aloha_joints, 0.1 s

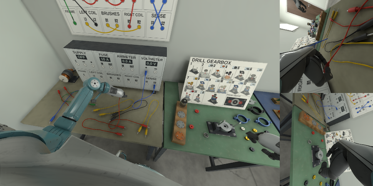R joints -8 30 25 129 52 -83 -51, 376 -371 163, 30 -26 -92, 66 75 0, 11, tips 18 28 106, 17 66 108, 6 43 74. L joints 9 25 4 94 61 -70 -96, 478 306 54, 51 8 -86, -16 99 0, 2, tips 18 -34 106, 19 -57 108, 7 -45 62. Torso joints 407. Base. Head 21 51. Camera 109 28 618, 59 23 -77, 36 -93 0
[0.158, 0.443, 0.076, 1.645, 1.061, -1.219, -1.680, 0.02, 0.018, -0.034, 0.106, 0.019, -0.057, 0.108, 0.007, -0.045, 0.062, -0.142, 0.518, 0.436, 2.260, 0.915, -1.446, -0.896, 0.12, 0.018, 0.028, 0.106, 0.017, 0.066, 0.108, 0.006, 0.043, 0.074, 0.407, 0.000, 0.000, 0.000, 0.370, 0.882]

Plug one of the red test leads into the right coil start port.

[0.191, 0.459, 0.077, 1.500, 1.125, -1.187, -1.827, 0.01, 0.019, -0.040, 0.104, 0.020, -0.051, 0.105, 0.007, -0.045, 0.063, -0.143, 0.518, 0.437, 2.260, 0.915, -1.446, -0.897, 0.12, 0.018, 0.028, 0.107, 0.017, 0.066, 0.107, 0.006, 0.043, 0.073, 0.407, 0.000, 0.000, 0.000, 0.370, 0.882]
